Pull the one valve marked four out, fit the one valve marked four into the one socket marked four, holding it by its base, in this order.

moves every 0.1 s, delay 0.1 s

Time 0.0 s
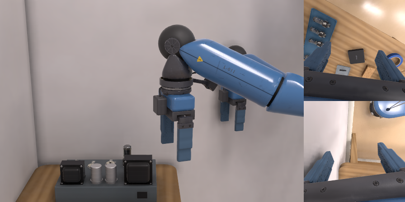C516 R568622586500600500529500404094e613578522 L513593462500600500529500404094e586558440

hold
B501500500
B505499500
L500500500 B509498500
B514498500
B518497500
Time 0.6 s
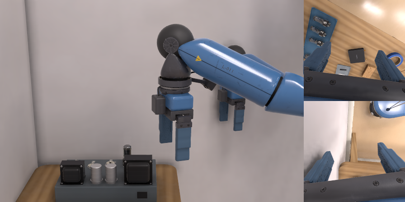C516 R566621586500600500529500404094e609578522 L511593462500600500529500404094e582558439

B523496500
B526495500
B529495500
B531495500
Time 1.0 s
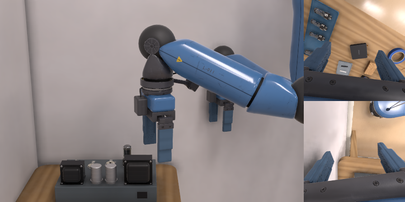C516 R554622585500600500529500404094e598578520 L499593460500600500529500404094e571558438

B533495500
B535494500
B537493500
B538493500
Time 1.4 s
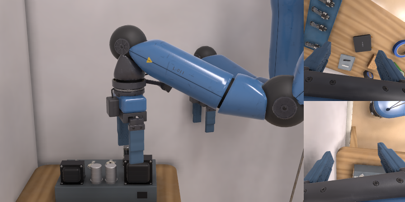C516 R539622583500600500529500404094e582578518 L484593458500600500529500404094e555558436

B537494500
B536494500
B535494500
B534494500
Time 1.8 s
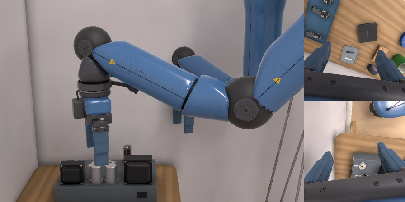C516 R522622581500600500529500404094e566578516 L467593457500600500529500404094e539558434

B531495500
B528495500
B525496500
B522496500
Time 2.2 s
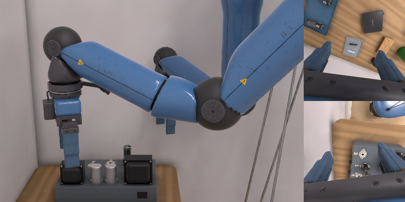C516 R509622579500600500529500404094e553578515 L453593455500600500529500404094e526558433

B518497500
B513498500
B508499500
B504499500
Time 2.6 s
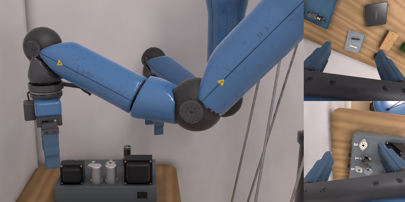C516 R501622578500600500529500404094e546578514 L446593454500600500529500404094e519558432

hold
hold
hold
hold
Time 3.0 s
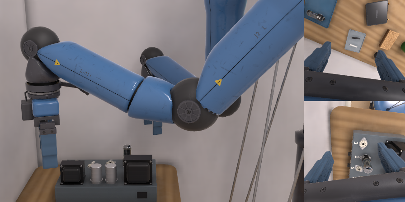C516 R501622578500600500529500404094e546578514 L446593454500600500529500404094e519558432

hold
R494500496500504500493
R490500493500510500478
R488501492500519500500
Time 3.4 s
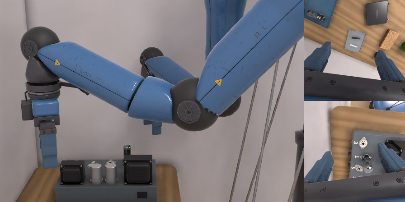C516 R499622577500600500524500403094e546578514 L446593454500600500529500404094e519558432

R486501491500527500470
R485501491500530500500
R485501491500530500492
R486501491500530501500
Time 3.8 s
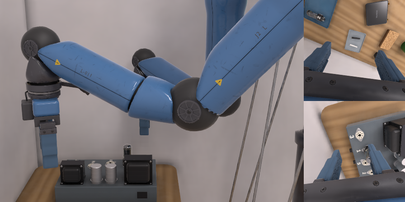C516 R493622573501600500484500401051e546578515 L446593454500600500529500404094e519558432

R486501491500530501500
R486501491500530500500
R485501491500530500500
R486503491500530501500
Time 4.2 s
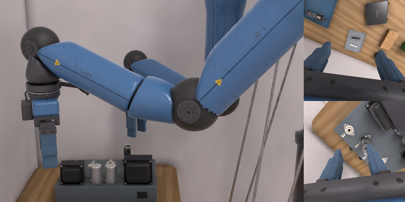C516 R487623569501600500441501419051e545578517 L446593454500600500529500404094e519558432

R487505491500529501500
R489506492499522500500
R491507494499513500500
R495505497500506501500
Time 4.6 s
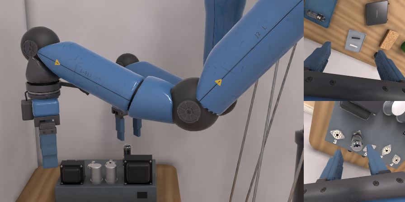C516 R481625566501600500416500446051e544578518 L446593454500600500529500404094e519558432

hold
hold
hold
hold
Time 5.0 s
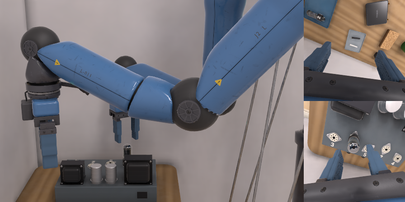C516 R480626565500600500414500449051e544578518 L446593454500600500529500404094e519558432

hold
R500504500
R501510500
R501518500
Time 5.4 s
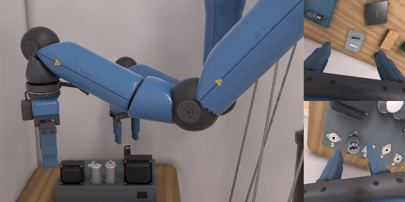C516 R480628565500600500414500449051e544578518 L446593454500600500529500404094e519558432

R501524501
R501528501
R500529500500500500492
R500524499
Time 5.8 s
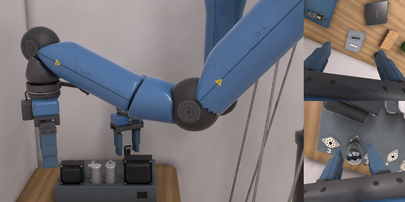C516 R481641565500600500414500449051e544578517 L446593454500600500529500404094e519558432

R500518500
R500513500
R500508500
hold
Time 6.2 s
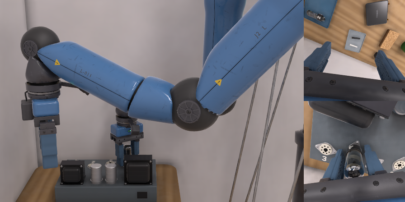C516 R481647565500600500414500449043e544578518 L446593454500600500529500404094e519558432

hold
R500499500500500500460
R501500500500500500460
R500500500500500500468
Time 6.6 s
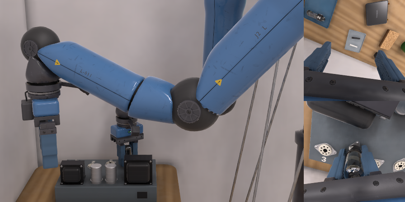C516 R481647565500600500414500449031e544578518 L446593454500600500529500404094e519558432

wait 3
R500497500
R500495500
R500493500
R500491500
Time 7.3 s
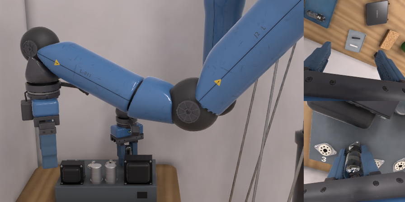C516 R481647565500600500414500449031e544578518 L446593454500600500529500404094e519558432

R500489500
R500487500
R500486500
R500486500
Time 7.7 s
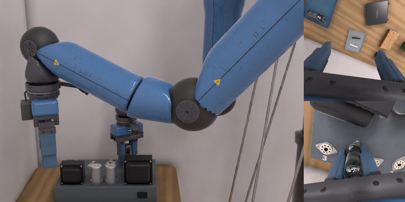C516 R481644565501600500414500449031e544578518 L446593454500600500529500404094e519558432

R500487500
R501487499
R501483500
R501480500
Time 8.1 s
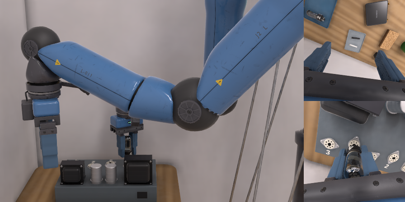C516 R481637565500600500414500449031e545578517 L446593454500600500529500404094e519558432

R501483499
R501488499
hold
R500498500
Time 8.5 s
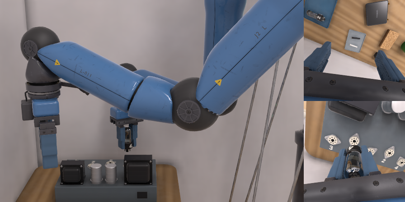C516 R481632565500600500414500449031e544578517 L446593454500600500529500404094e519558432

hold
hold
R494500500500499500500
R487499501500497500500
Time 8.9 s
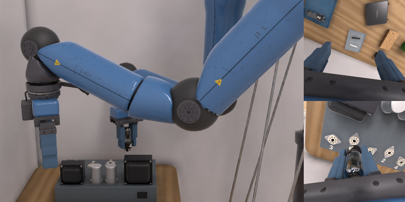C516 R480632565500600500414500448031e544578518 L446593454500600500529500404094e519558432

R476499502500490500500
R465500503500482500500
R458500505500477500500
R455499505500474501500
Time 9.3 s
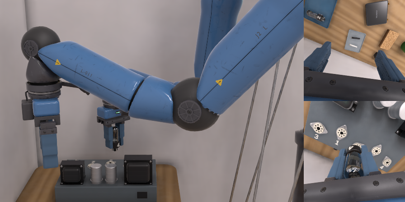C516 R466632567501600500429501429031e533577525 L446593454500600500529500404094e519558432

R454499504500472501500
R455499504500472500500
R458499504500475500500
R463499504500480501500
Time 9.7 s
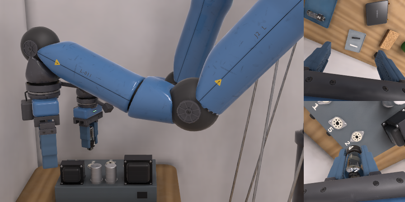C516 R446632569501600500464500407031e516573532 L446593454500600500529500404094e519558432

R473499503500488501500
R483498501500495501500
R493498501
R499499500500500500500
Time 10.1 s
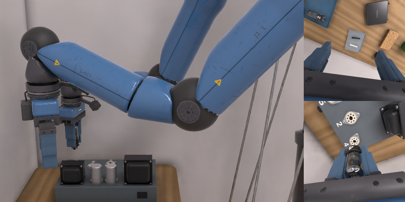C516 R437632570500600500475500403031e509570535 L446593454500600500529500404094e519558432

hold
hold
R500506500
R500514500
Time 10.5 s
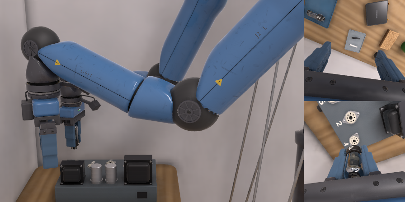C516 R437633570500600500475500403031e509570535 L446593454500600500529500404094e519558432

R500521500
R500524500
R501520500
R501512500
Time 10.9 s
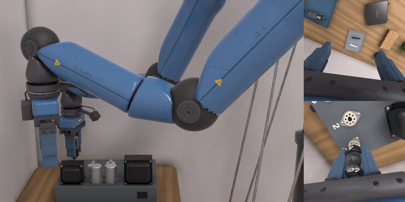C516 R437642570500600500475500403031e508569536 L446593454500600500529500404094e519558432

R500507500
R500505500
R501503500
hold
